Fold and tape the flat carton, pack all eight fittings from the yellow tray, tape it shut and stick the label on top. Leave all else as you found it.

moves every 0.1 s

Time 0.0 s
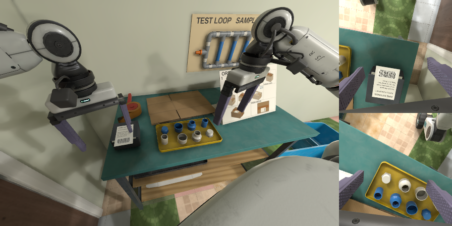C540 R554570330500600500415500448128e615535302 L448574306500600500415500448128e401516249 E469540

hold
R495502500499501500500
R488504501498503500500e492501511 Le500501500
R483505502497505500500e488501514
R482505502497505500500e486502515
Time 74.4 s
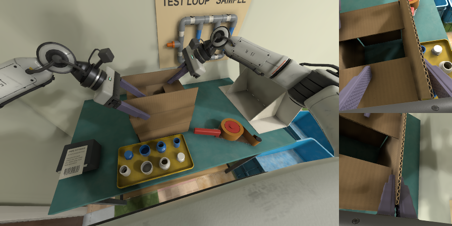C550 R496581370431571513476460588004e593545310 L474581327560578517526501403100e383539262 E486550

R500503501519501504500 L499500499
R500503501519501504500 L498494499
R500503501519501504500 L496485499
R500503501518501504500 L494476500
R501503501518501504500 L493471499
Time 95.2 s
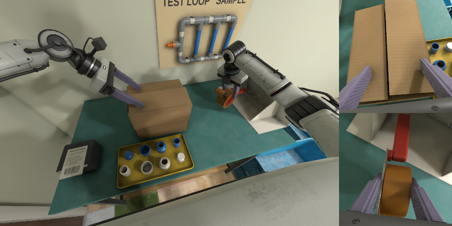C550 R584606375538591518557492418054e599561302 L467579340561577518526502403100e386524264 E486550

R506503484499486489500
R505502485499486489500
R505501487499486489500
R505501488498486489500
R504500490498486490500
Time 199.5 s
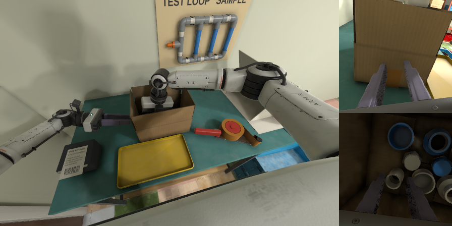C550 R477623331482598490594521526043e561545318 L449612334596524517524468408035e386568252 E486550

R501490500
R501478500
R501463500
R500453500
R499449500
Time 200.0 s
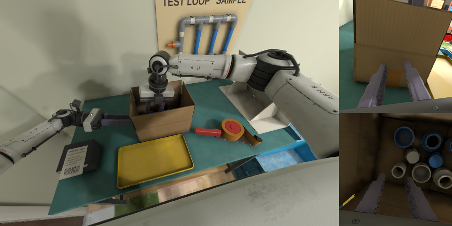C550 R478605331481598490594521526043e563538319 L449612334596524517524468408035e386568252 E486550

R500448500
R500448500500499500500
R502450502500497501540 L500499499500500500540
R508457506502493502540 L501495497501501501540
R514467511504489504540 L501491494503502502540
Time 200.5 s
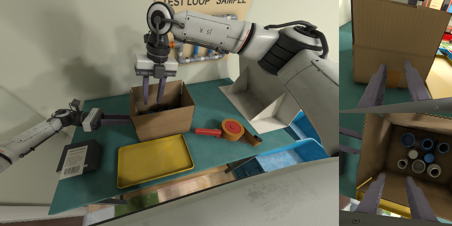C550 R480579333480597491592522533043e564526318 L449610333596524516524469408035e385567252 E486550

R518480513504486506540 L501488492504502503540
R519490514505484506540 L500487491504502504540
R519494514506484506536 L500487491504502504540
R519495514506484507500 L501487491504502503527
R519495514505484507500 L501487492504502503500
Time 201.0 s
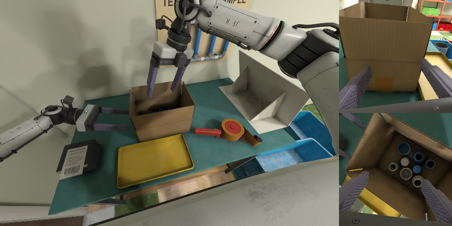C550 R489574340471595493576528559109e577527316 L449604328594529515523477405100e379563246 E486550

R519495514505485506500 L501487492503502503500
R519495515506485506500 L501487492503502503500
R519496514506484506500 L501487491504502503500
R519497514505484506500 L501487491504502504500
R519497514505485506500 L500488492503502504500
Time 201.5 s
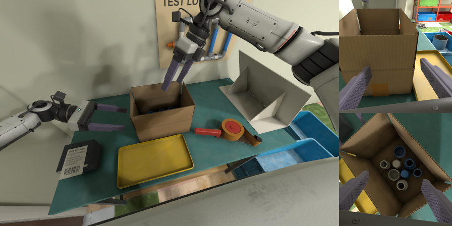C550 R501571349460591492549528583109e586530314 L450596323592535514520486403100e374558242 E486550

R520498514506485507500 L500489493502502505500
R519499514507484507500 L501489493502502506500
R519501514506484506500 L501489494503501507500
R519503514506485506500 L500490494502500507500
R518505514507485507500 L500490495501500508500
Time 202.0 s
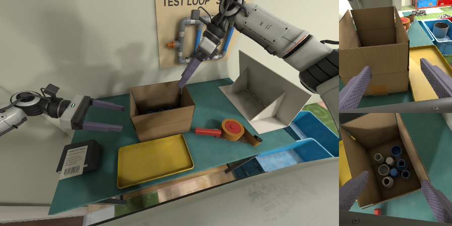C550 R510571356452587490522523595109e593534311 L450591320588545514520492402100e371551238 E486550

R519507514507485507500 L500490496501500510500
R519510515507485507500 L500491497500500512500
R519514515507485507500 L499493498499499514500
R519518515507486507500 L500494499499498516500
R518519515508486507500 L500495499498498517500e501477509
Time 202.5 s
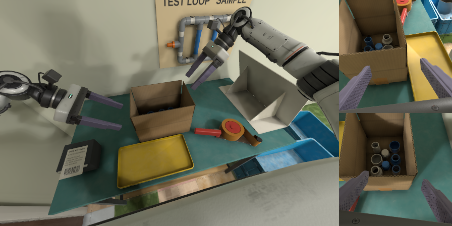C550 R522579365443581486489510599109e595539310 L450586319572567516524497403100e370542239 E486550

R518519515508486508500 L500495499498498517500
R516518514507487507500 L499495500499498515500
R509511508504492504500 L499497500499498509500
hold
R500500500501500499500 L500500500
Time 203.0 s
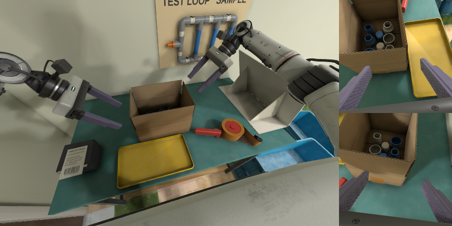C550 R527584370438577483473500596109e592543311 L450584319559579516527500404100e371534243 E486550

hold
hold
hold
R498501500 L502501501
R486507497 L513508504500501500500
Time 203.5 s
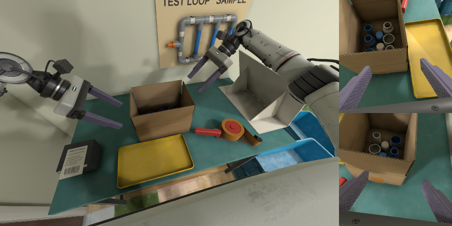C550 R526585370439577483474500596109e592543311 L451585319559579516527500404100e371535244 E486550

R473514493 L525514508
R468513492 L531512510
R468508492 L532507509
R469508492e493501503 L531508508
R469512492e493503502 L530513507
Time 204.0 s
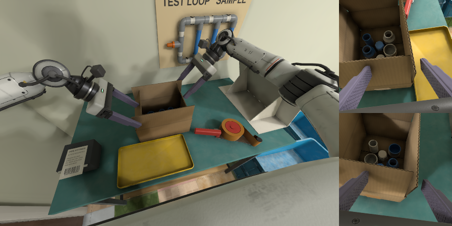C550 R510591365439578483473500596109e589546312 L467591324558580516527500404100e378537255 E486550

R472518493500501501500e492510502 L527519506
R475523494 L523523506
R481525495 L517525504
R485525500 L511525502
R488518514 L506517501
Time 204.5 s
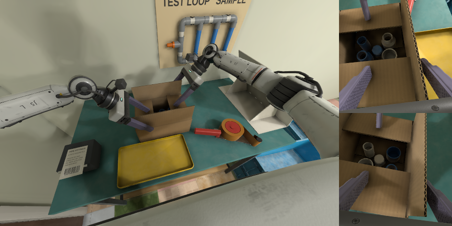C550 R500603364439577483473500596109e583551313 L476603327558579516527500404100e384542262 E486550

R489509527 L503509500
R493504522
R498502509
hold
R502501502501501500460
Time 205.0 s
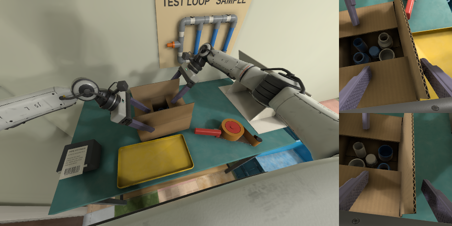C550 R497603370438577483473501596109e573551316 L476603327559579517526501404101e384543262 E486550

R502502502501500500460 L499502499
R501502502501500499460
hold
R501502501501500500460
R502502501501500500460
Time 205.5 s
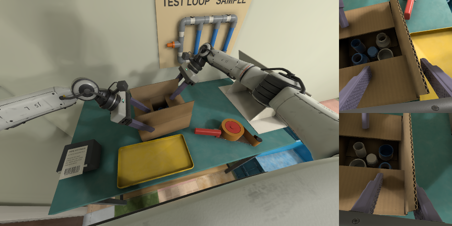C550 R497603371438577483474500597042e574550315 L476604327559579516526501403100e384543262 E486550

R501502501500500500460
R500501499500500500469
R499501499
hold
R499501500501500500500
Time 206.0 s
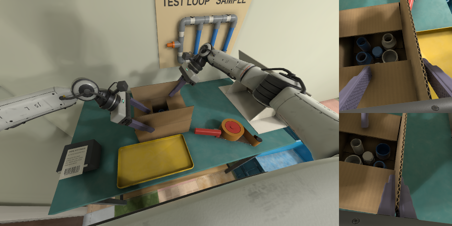C550 R497604371438577484474500597003e574551315 L476604326559579516526500403100e384543262 E486550

R499502500507500502500
R499502500514500504500
R500502499517500504500
R500502499517501504500
R500502499518500504500
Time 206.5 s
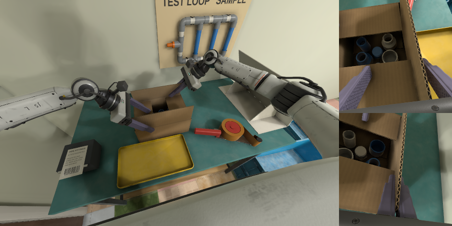C550 R497604370433574503475473593003e587554310 L476604327559579516526500403100e384543262 E486550

R500502499518500504500
R500502500518500505500
R500502500519500505500 L499500500
R500502500519501505500 L498493499
R500502500518501505500 L496485499e496490497
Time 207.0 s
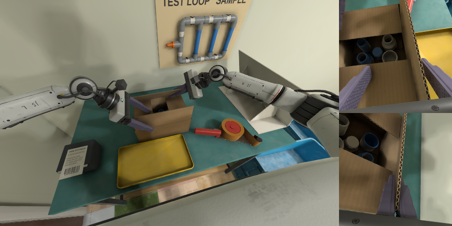C550 R497604370427563526479443579004e600558302 L476601326559579516526500403100e384542262 E486550

R500502500518500504500 L494476499e495486496
R500503501519500504500 L493470499e495486496
R501503501519501505500 L493469500e495484496
R501502500517501504500 L492473503e498486499
R501502500510500502500e505504493 L492483514e503494504
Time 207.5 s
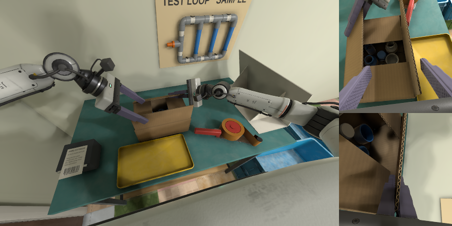C550 R497603370422546543484420558004e607562295 L472586327559579516526500403100e381534260 E486550

L492494525
L493502529
L493506529
L495517520
R498503495501497500519 L497527510
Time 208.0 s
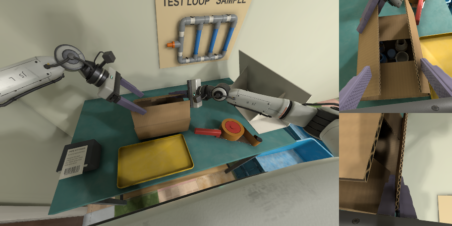C550 R498603371423545545486419557003e608562294 L469589338560579514525498403101e387536266 E486550

L498524504
L499514503
R499503496
R502502496 L499510502
R514495490
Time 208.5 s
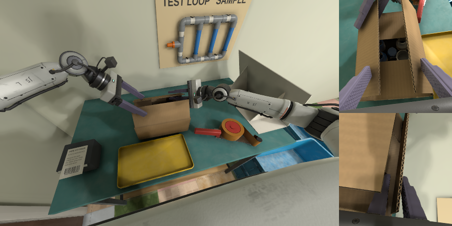C550 R498602370422544544485418556022e608562294 L469592339560579515526499403101e387539266 E486550

R527488484
R535484481
R535483481
R533481482499500500500 L499510501
R531480484497500499500 L499513501
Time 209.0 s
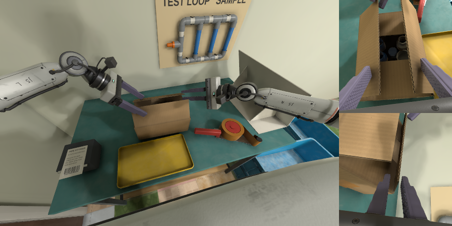C549 R516593360423546544485419557023e622551282 L469592339560579515526499403101e387539266 E486550

R527481488495499499500 L499521501
R520484492494499499500 L499529501
R511491496 L499531500
L500529497
R500500501 L499525499
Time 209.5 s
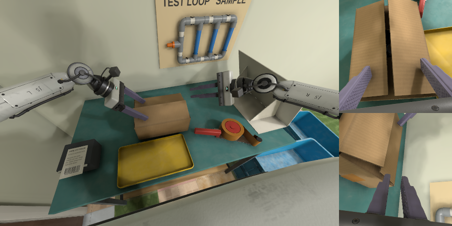C549 R523587356423549541483423561023e627544276 L469600339560578516526499403100e387542266 E486550

R500501502499500500500 L498522501
L499520500
hold
hold
hold
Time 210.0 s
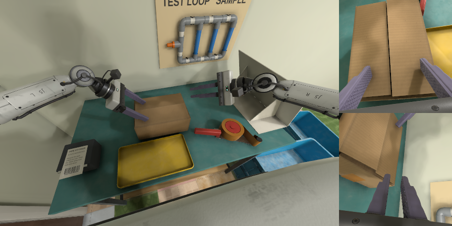C549 R524587356423549541483423562023e627544276 L469602340560578516526500403099e387544266 E486550

hold
hold
hold
R499501502
hold
R500501501
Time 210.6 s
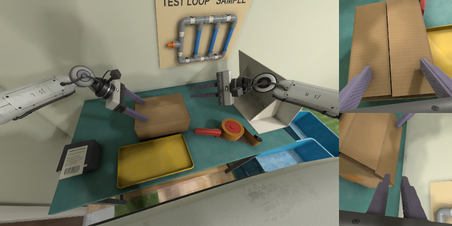C549 R523587357423549540483423562023e627545276 L469602340560578516526500403099e387544266 E486550

hold
R502501500499500500540
R513497496493502500500 L499513498500500502500
R525492491486504500500
R530489488483504501500 L499514498500500502500
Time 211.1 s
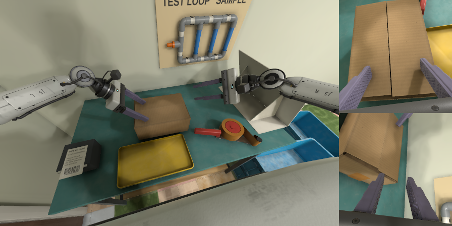C550 R529585354424553537485430570057e629541273 L469602340560578516526500403099e387544266 E486550

R530490489483504501500
R530490489483504500500 L499514498500500502500
R530490489482504500500 L499514498
R529491488483504501500 L499514498500500502500
R528493487483504501500
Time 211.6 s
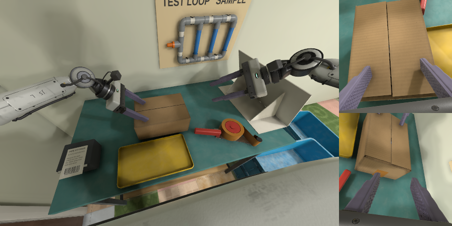C549 R546579347426563525493456590063e632533266 L469602340560578517526501403099e387544266 E486550

R526496486483504500500
R524500484483505498500
R520507481483505497500
R516516478484505497500
R506529475486505495500
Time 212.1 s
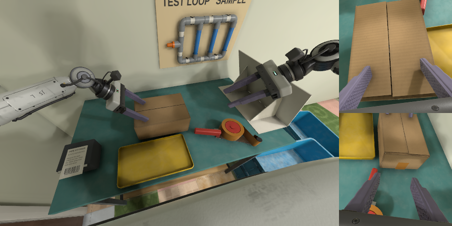C549 R558581337430570510501486599063e633529261 L469602340560578517526501403099e387544266 E486550

R496539473490505493500
R489543475493504493500
R486543477496503493500
R484544479497502493500
R485540480497502494500
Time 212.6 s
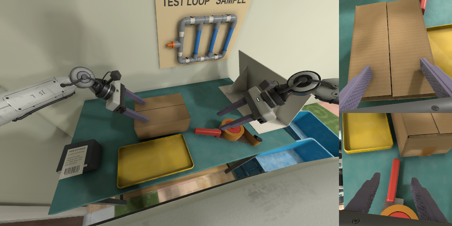C549 R553604323440580506508498600063e633528260 L469602340560578517526501403099e387544266 E486550

R490525488
hold
R500501500
hold
R500503502
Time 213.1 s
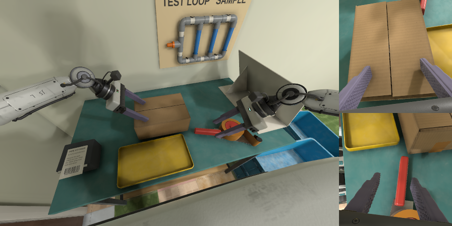C549 R550610320442582505509499600063e633530261 L469602340560578517526501403099e387544266 E486550

R501517507499500499500
R502532511
R502537511
R502535509
R501528506501501500500
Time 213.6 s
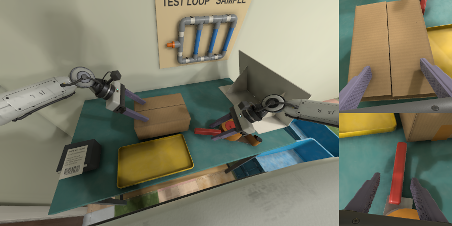C549 R551626324443582505509500600063e631538267 L469602340560578517526501403099e387544266 E486550

R500520504
R500510502
hold
hold
R501501501500500500460
R500501501500500500460
